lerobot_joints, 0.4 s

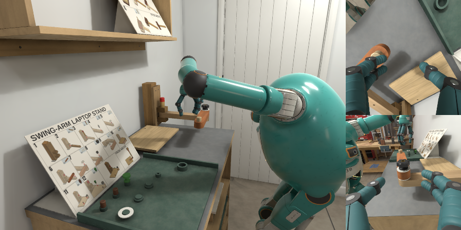R joints 49 57 -5 80 137 -91 18, 489 -228 181, -12 98 -17, 99 12 0, 70, tips 0 -44 145, 12 42 147, -12 43 147. L joints 114 64 -69 103 106 -99 -59, 468 155 204, 1 2 -100, 58 82 2, 62, tips 0 40 145, 12 -39 147, -12 -39 147. Torso joints 437. Base. Camera 39 1124 510, 45 -85 -29, -89 -46 -3
{"right_j1.pos": 49.1, "right_j2.pos": 56.6, "right_j3.pos": -5.4, "right_j4.pos": 80.0, "right_j5.pos": 136.5, "right_j6.pos": -91.4, "right_j7.pos": 18.4, "right_grip.pos": 55, "right_thumb_x.pos": 0.0, "right_thumb_y.pos": -44.1, "right_thumb_z.pos": 145.2, "right_index_x.pos": 11.5, "right_index_y.pos": 42.4, "right_index_z.pos": 146.8, "right_middle_x.pos": -11.5, "right_middle_y.pos": 42.8, "right_middle_z.pos": 146.5, "left_j1.pos": 113.9, "left_j2.pos": 64.0, "left_j3.pos": -69.3, "left_j4.pos": 103.3, "left_j5.pos": 106.2, "left_j6.pos": -98.9, "left_j7.pos": -58.6, "left_grip.pos": 49, "left_thumb_x.pos": 0.0, "left_thumb_y.pos": 39.8, "left_thumb_z.pos": 145.4, "left_index_x.pos": 11.5, "left_index_y.pos": -39.5, "left_index_z.pos": 146.5, "left_middle_x.pos": -11.5, "left_middle_y.pos": -39.5, "left_middle_z.pos": 146.7, "t1.pos": 436.8, "forward.pos": 0.0, "left.pos": 0.0, "turn_left.pos": 0.0}

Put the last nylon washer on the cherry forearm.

{"right_j1.pos": 49.2, "right_j2.pos": 56.6, "right_j3.pos": -5.5, "right_j4.pos": 79.9, "right_j5.pos": 136.5, "right_j6.pos": -91.4, "right_j7.pos": 18.4, "right_grip.pos": 56, "right_thumb_x.pos": 0.0, "right_thumb_y.pos": -44.3, "right_thumb_z.pos": 145.2, "right_index_x.pos": 11.5, "right_index_y.pos": 42.7, "right_index_z.pos": 146.8, "right_middle_x.pos": -11.5, "right_middle_y.pos": 43.2, "right_middle_z.pos": 146.4, "left_j1.pos": 107.8, "left_j2.pos": 78.2, "left_j3.pos": -68.9, "left_j4.pos": 106.8, "left_j5.pos": 105.2, "left_j6.pos": -97.5, "left_j7.pos": -49.1, "left_grip.pos": 49, "left_thumb_x.pos": 0.0, "left_thumb_y.pos": 40.3, "left_thumb_z.pos": 145.1, "left_index_x.pos": 11.5, "left_index_y.pos": -39.5, "left_index_z.pos": 146.6, "left_middle_x.pos": -11.5, "left_middle_y.pos": -39.1, "left_middle_z.pos": 146.7, "t1.pos": 437.0, "forward.pos": -0.2, "left.pos": -0.1, "turn_left.pos": 0.0}
